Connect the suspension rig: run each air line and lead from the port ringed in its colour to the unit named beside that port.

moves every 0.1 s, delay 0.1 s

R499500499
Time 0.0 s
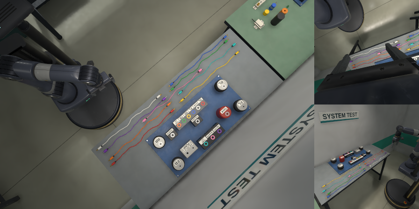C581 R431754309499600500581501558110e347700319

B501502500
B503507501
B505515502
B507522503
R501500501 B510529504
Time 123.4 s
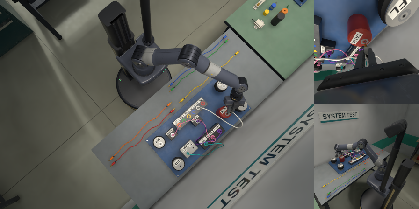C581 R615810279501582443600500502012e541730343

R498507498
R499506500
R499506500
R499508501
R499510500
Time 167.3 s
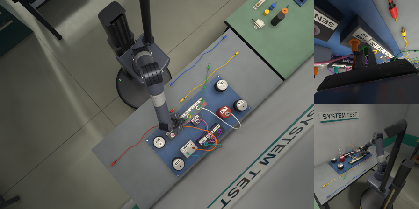C581 R545827270554583515474501596012e495717317

hold
hold
R499499501500500500514
hold
hold
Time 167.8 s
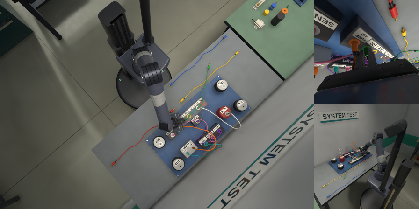C581 R545827270554583514474501596013e495717317

R500500499
R499498498500500500504
R495491497501499499500
R490480496
R485466494
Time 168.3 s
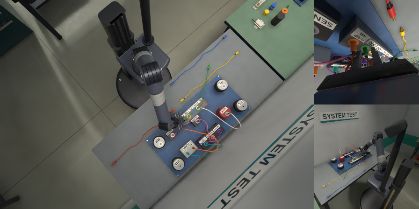C581 R544826270555582515473500596029e494717318

R483453495499501501500
R485444496499506504500
R490439499499511508500
R495437501499518512500
R501440507499523516500
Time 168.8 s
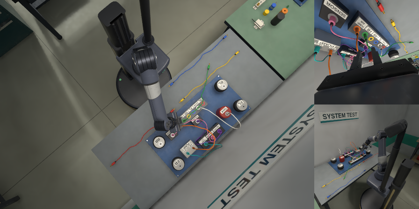C581 R537797268549587508485499599030e487705338

R512451522501526518500
R523467537502526518500
R531487547504527518500
R533504551506527517500
R533515552508526516500
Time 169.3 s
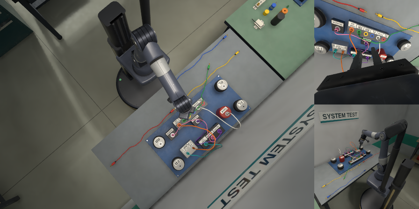C581 R547779284518598494532500595030e489702354

R533520552510527516500
R532524551512527515500
R532527550513527514500
R531528549514527512500
R530529548515526511500
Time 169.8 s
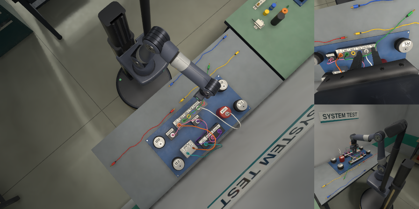C581 R564789309491599508570500571030e503705351

R529530548517526509500
R529530547518527508500
R530532547519527506500
R529533546519527504500
R528535546519528502500
